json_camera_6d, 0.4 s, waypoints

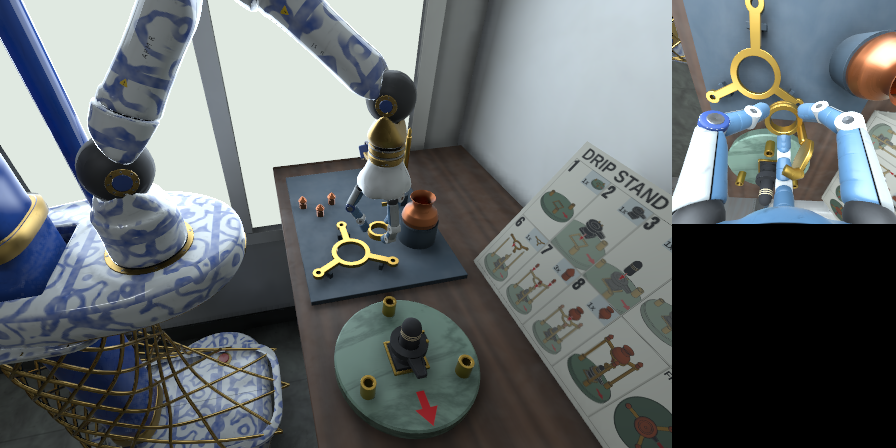R 83 6 710, 1 76 65, 98 12 -16, 37, tips 0 -27 146, 22 13 145, -23 13 146. Base. Camera 574, -1 -77 -64
{"arm": {"position": [0.083, 0.006, 0.710], "rotation": [0.200, -0.634, 0.747, 0.980, 0.121, -0.160], "gripper": 0.037, "thumb": [0.000, -0.027, 0.146], "index": [0.022, 0.013, 0.145], "middle": [-0.023, 0.013, 0.146]}, "base": [0.000, 0.000, 0.000]}

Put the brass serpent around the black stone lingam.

{"arm": {"position": [0.105, 0.080, 0.575], "rotation": [-0.025, -0.643, 0.765, 1.000, -0.023, 0.013], "gripper": 0.022, "thumb": [0.000, -0.002, 0.134], "index": [-0.007, -0.002, 0.128], "middle": [0.006, -0.005, 0.128]}, "base": [0.000, 0.000, 0.000]}
